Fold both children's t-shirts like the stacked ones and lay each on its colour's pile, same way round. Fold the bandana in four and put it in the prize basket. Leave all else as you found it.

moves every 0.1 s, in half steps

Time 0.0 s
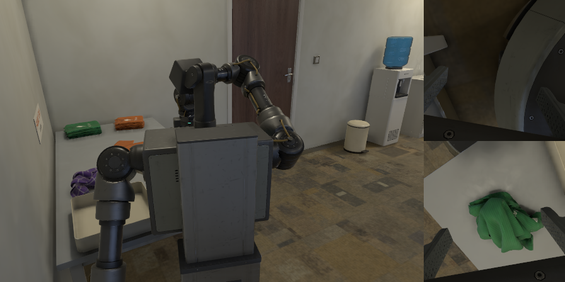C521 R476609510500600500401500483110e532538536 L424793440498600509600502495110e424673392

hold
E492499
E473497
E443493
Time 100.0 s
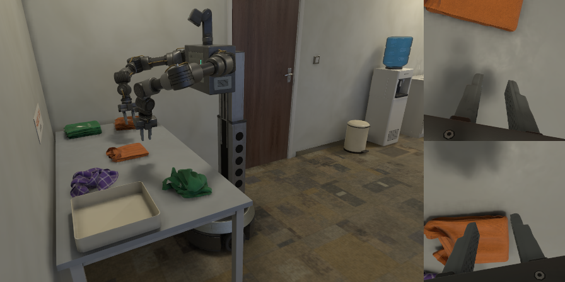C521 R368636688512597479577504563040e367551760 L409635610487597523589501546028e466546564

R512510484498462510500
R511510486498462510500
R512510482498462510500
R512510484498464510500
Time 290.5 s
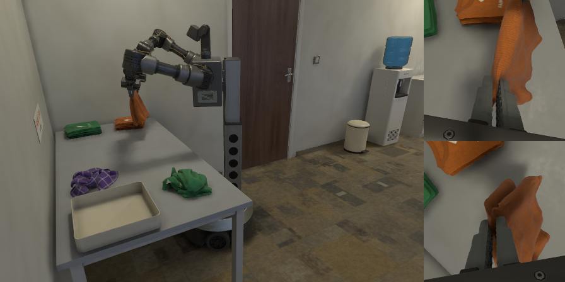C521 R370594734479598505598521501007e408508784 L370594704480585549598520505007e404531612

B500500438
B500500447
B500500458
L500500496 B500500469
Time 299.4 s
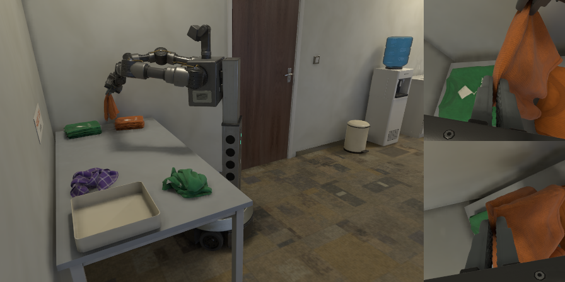C521 R304602788439579507577558525007e408540795 L311602758434559546575554539006e382548669

R509536505 L512538501
R520522506 L521522503
R527514507 L528514505
R530514508 L529514506
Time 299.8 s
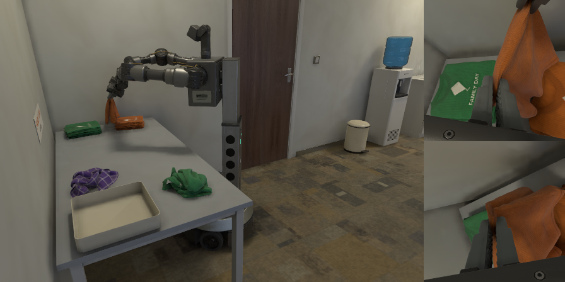C521 R307608789438578507577558525007e408541801 L314608758433559546575554539006e381552669

R533520509 L534518507e498502501
R537524509 L536524508e501504497
R540526510 L541524508e500504500
R542524510 L542524510
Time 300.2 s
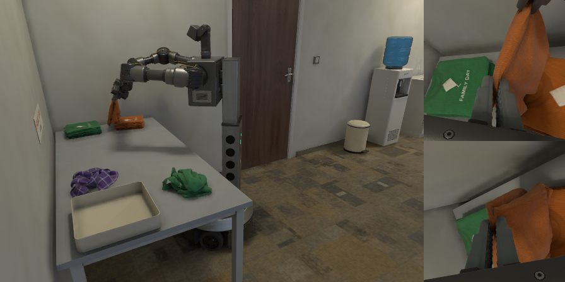C521 R314612791438578507577559525007e411540810 L321612760433559546575554539006e381553669

R542524510 L542526510
R540526510 L540528510
R540526510 L539526509
R540528510 L540526510
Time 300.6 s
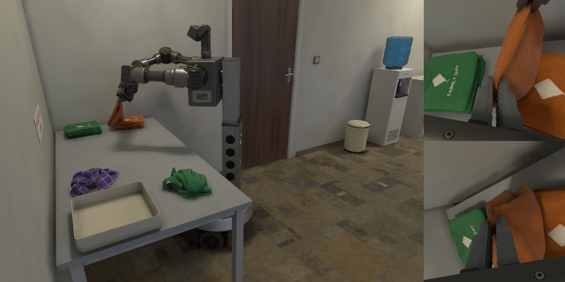C521 R321617793438578507577559525007e414540817 L329617762433559546575554539007e381556670

R540526510 L539526509
R537526509e511500524 L539526509
R535524510 L536524508
R535524508 L537526509e500510515
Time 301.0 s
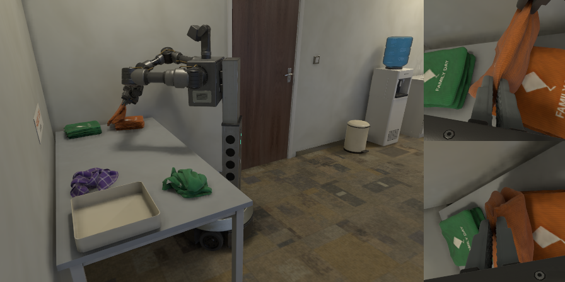C521 R328622794438578507577559525007e416540823 L335622763433559546575554539007e381559671

R535524510 L537526509
R537526509 L537524509
R537528509 L537526509
R536528508 L536526508
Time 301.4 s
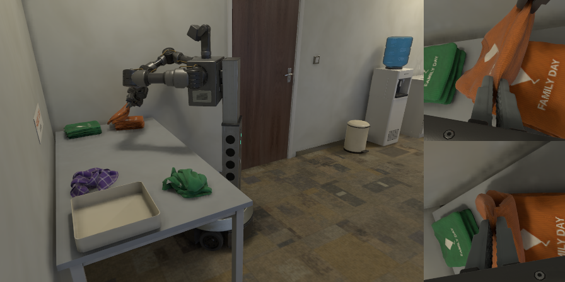C521 R336627796438578507577559525007e419542828 L344628765433559546575554539007e382562674

R535530508 L536528508
R537530509 L536528508
R537528509 L535528508
R535528510e511520524 L536528508e506518517
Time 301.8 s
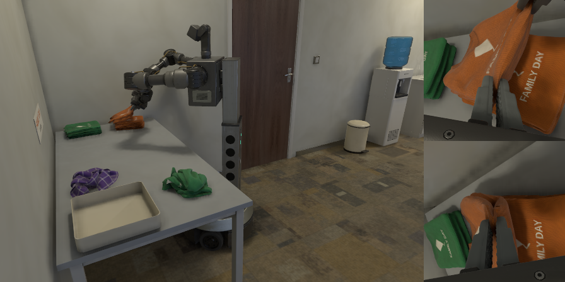C521 R343633798438578507577558525007e421545833 L350633767433559546575554539007e382567676

R535530508e512532527 L536528508e506516519
R533530509e512534527 L535530508
R533530509 L532532507
R530530508 L532532507
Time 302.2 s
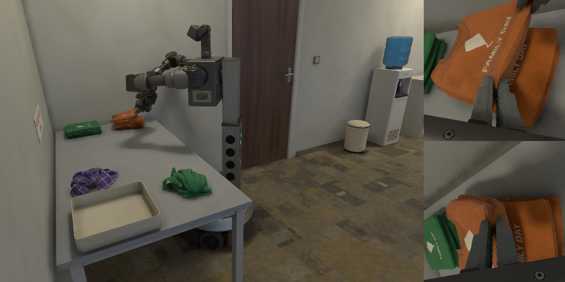C521 R349638799438578507577558525007e424550838 L356638768433559546575554539007e384570680

R529532506 L527530505
R525534506 L527534505
R522534505 L522532505
R520532504 L522532505
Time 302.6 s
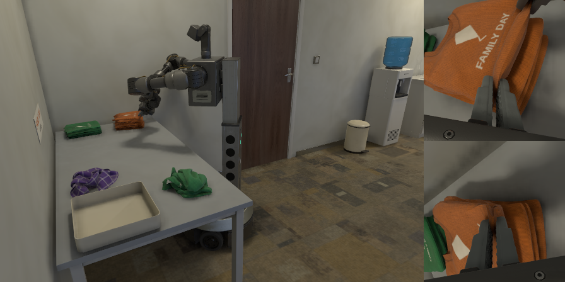C521 R355646801438578507577558525007e425555840 L362646770433559546575554539007e385575682

R515520504 L514520502
R505508502
hold
hold
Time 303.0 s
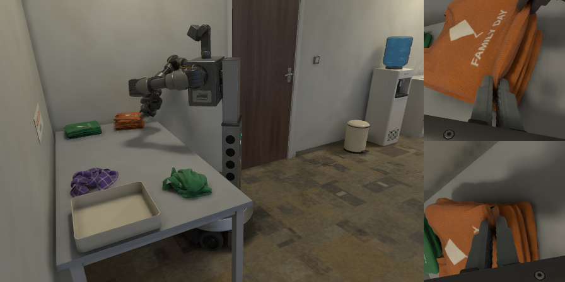C521 R357648801438578507577558525007e426557841 L364648770433559546574554539007e386577683

hold
hold
hold
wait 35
R509498500 L508500498
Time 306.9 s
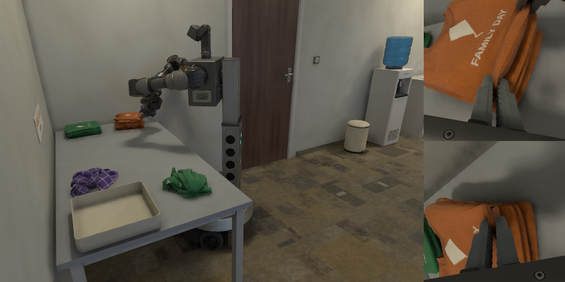C521 R357648801438578507577558525007e426556841 L364648770433559546574554539007e386577683

R516496501502500499515 L513500499499502498516
R514492502 L513496500
R507490501 L509490500e499492503
R504492498 L504490500
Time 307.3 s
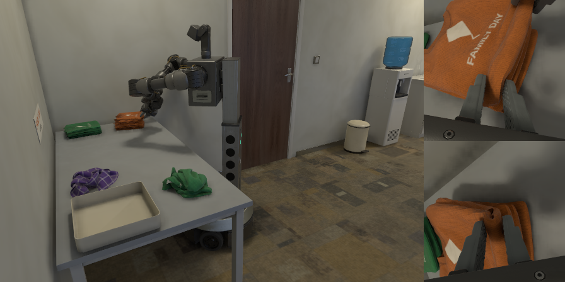C521 R359647801439579508577558525022e426555842 L366647770434560546575554538023e386577683

R507494501 L505492502
R530492508502500495500e510478507 L530492508502502495500
R554484513503502488500 L556484512503504488500
R554464502503502479500 L556464498504506480500
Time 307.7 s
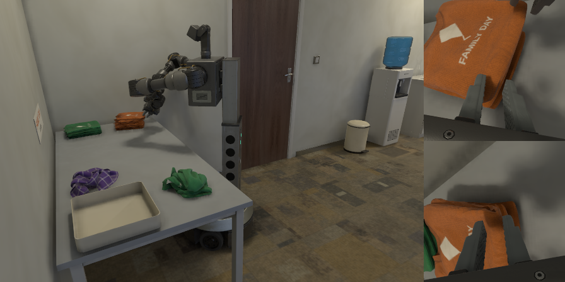C521 R366645803443582509580554526022e428552843 L373645772438562548579549537023e386578684

R534446487505504472500 L537446479504508476500e484474461
R518434476507504468500 L519434465505510472500e474456439
R516434473509504467500 L516436458504512470500e476448432
R522450472505504473500 L516452440499508474500e483452433
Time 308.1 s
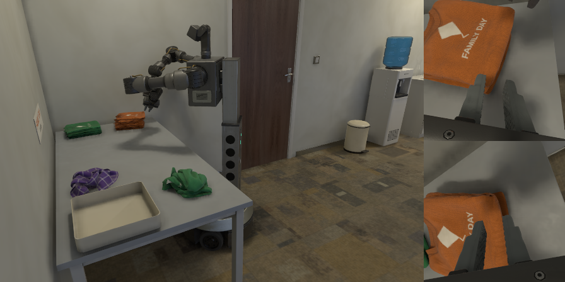C521 R370633798460591513590535526022e424539836 L378633764454571553589533533023e382572674

R531468472500506480500 L520472423492506482500
R535480471497506484500 L522482409487504486500
R534482469495504485500 L520486405486504489500
R533482467495504485500 L520486403486504489500
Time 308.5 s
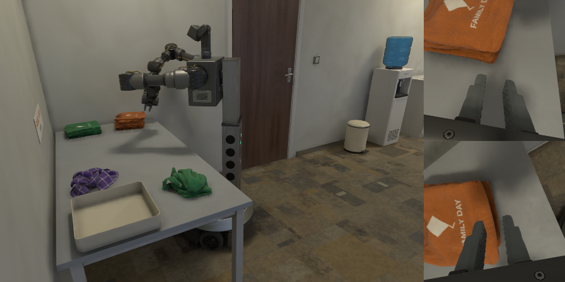C521 R376629794470594513594527522022e423534831 L381630750462578550592527528023e380564661

R535482466495504485500 L520486403485504487500
R534482469498504486500 L520486405485504487500e501458434
R535482471498504486500 L520486405485506487500
R534482469498504486500e495478478 L520486405485506487500e509454428
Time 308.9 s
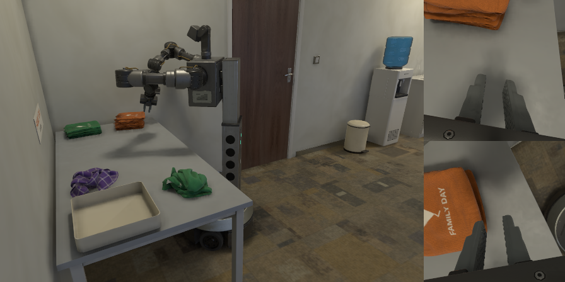C521 R383625787481597511597517519022e422531827 L385626729471586542595522522023e380557647

R533480467495506485500e495478480 L521484402485506487500e514442425
R533482467497506484500 L521486402485504487500e518442424
R536482468498504486500 L522488404485504487500
R535482471498504486500 L521486407487504486500
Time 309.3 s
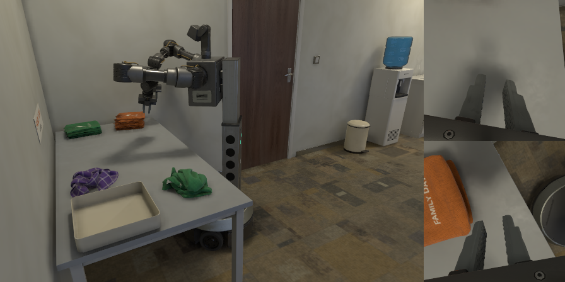C521 R390621780491599510599508515022e421527823 L389624710479591535597516518023e383548632

R533482472496504486500 L519486412487506486500
R522490481 L512490440491504491500
L506496475
R500500500499500498500 L501500497
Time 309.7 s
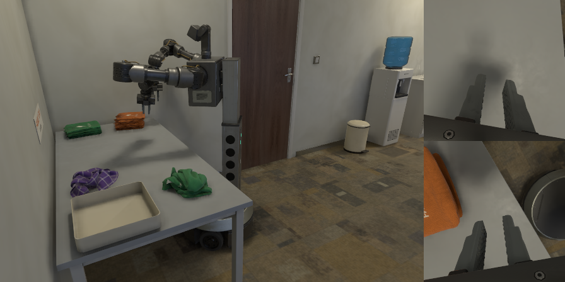C521 R394619777496600508599503514022e421525822 L392622699484594531598511515023e387545621

hold
hold
R502500499
hold
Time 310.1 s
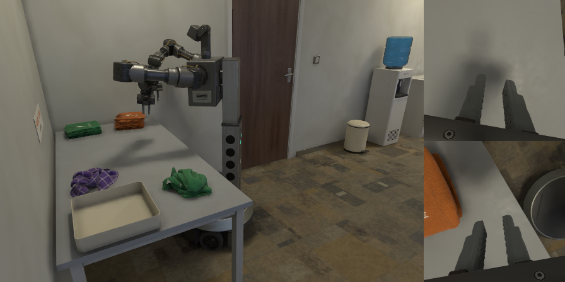C521 R393619777496600508599502514022e421526822 L391622700485594531598511515023e386545622

hold
L500498500
hold
hold
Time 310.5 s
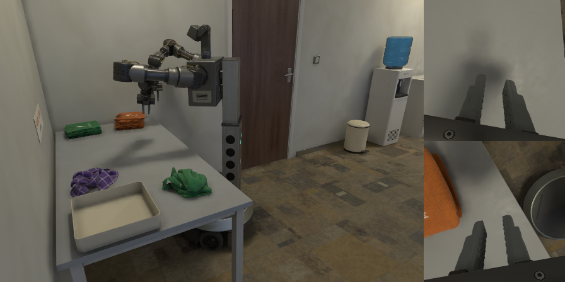C521 R393619777496600508599503514022e421526822 L391622700485594531598511515023e387545621

hold
B500500502
B500500509
B500500519
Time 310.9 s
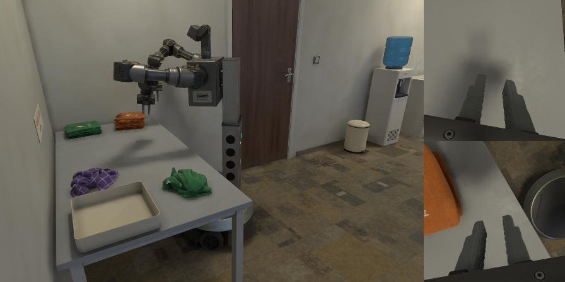C521 R393619776496600508599503515022e420526821 L392622698484594530598511517023e387545620

B500500530
L500500496 B500500540
R499498496 B500500549
B500500558
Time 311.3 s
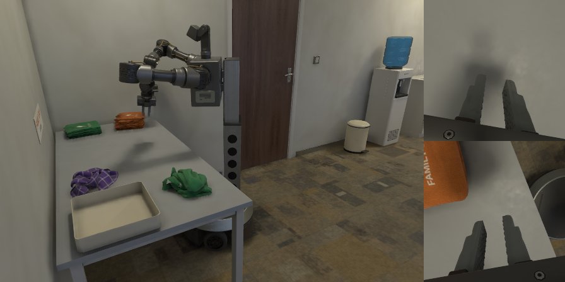C521 R386619761495600507596503527022e409526811 L394622684481594528595511528023e398545608

B500500564
R501500498 L501500498 B500500571
B500500576
B500500580
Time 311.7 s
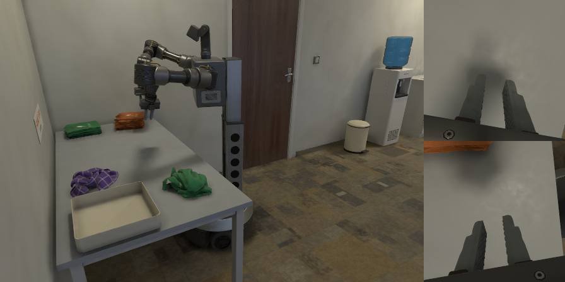C521 R379619736494600506589502546022e391526790 L403622662475594524587511547023e422545589

B500500582
B500500585
B500500586
L502498500 B500500584
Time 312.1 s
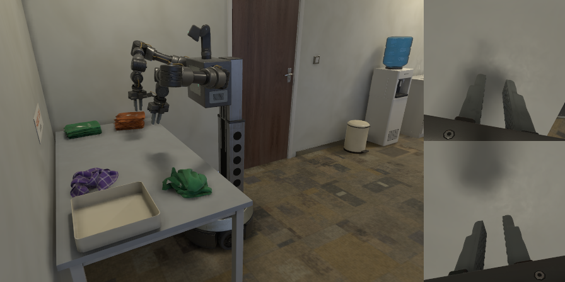C521 R377619705493600505575502566022e377526761 L419622639470594517573511567023e454545573

B500500581
B500500578
B500500574
L499500502 B500500567
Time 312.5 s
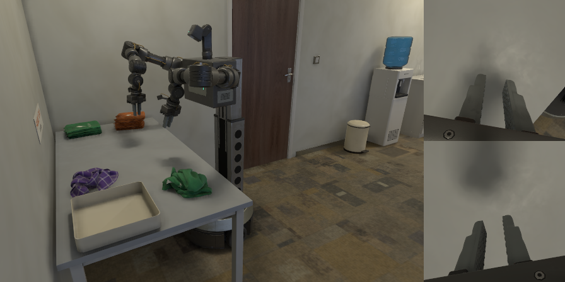C521 R382619677492600503559502581022e369526731 L437622622467594510557511581023e487545565

B500500560
B500500553
R499500502 B500500543
B500500534
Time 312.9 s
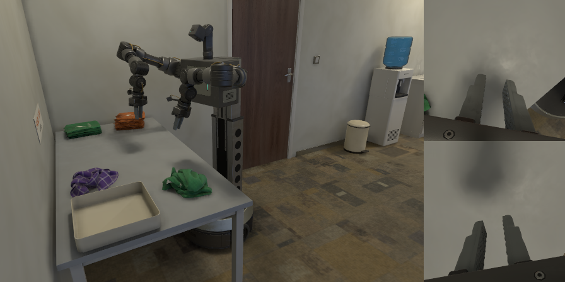C521 R389619660491600502546502589022e368526710 L451622614466594505545511589023e510545564

R498500503 B500500523
L496500502 B500500513
R498500503
hold
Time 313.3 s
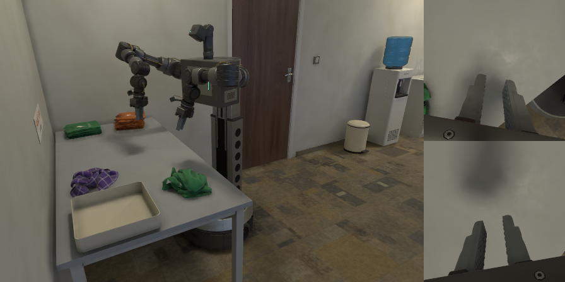C521 R391619656491600501543502590022e369526704 L454622612466594504541511590023e517545565

hold
hold
hold
E507500
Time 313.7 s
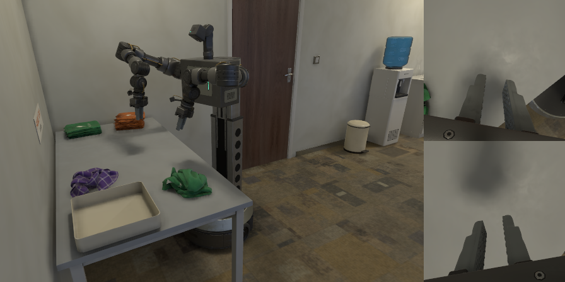C521 R391619657491600501543503590022e369526704 L454622612466594504542511590023e517545565

E526500
E548500
E559500
E547500
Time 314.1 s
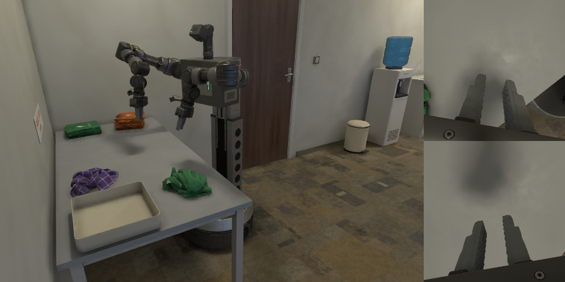C521 R391619657492600501543503590022e369526704 L454622612466594504542511590023e517545565

hold
hold
hold
hold
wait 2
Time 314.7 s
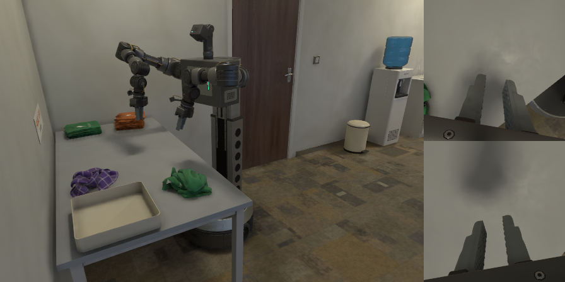C521 R391619657492600501543503590022e369526704 L454622612466594504542511590023e517545565

L513498462489506494533e514480500
L525494423478510488500e528462500
L534492397472514485500e537444506
L536492399472514485500e532450508
